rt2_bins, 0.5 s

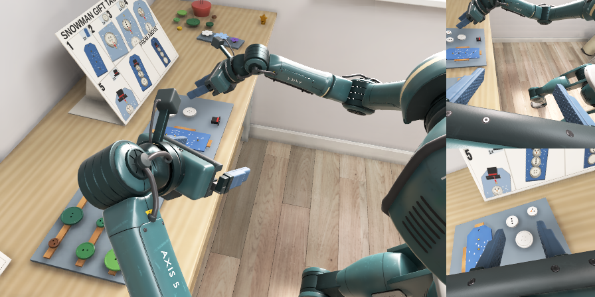R 606 -425 99, 79 -5 -61, -8 -100 -3, 51. L 445 21 296, -28 -78 -56, -94 35 -1, 110. Base. Camera 340 415 707, 15 -71 -69, -97 -23 3

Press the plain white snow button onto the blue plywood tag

0 140 131 107 124 129 124 137 128 128 128 128 128 128 0 128 128 128
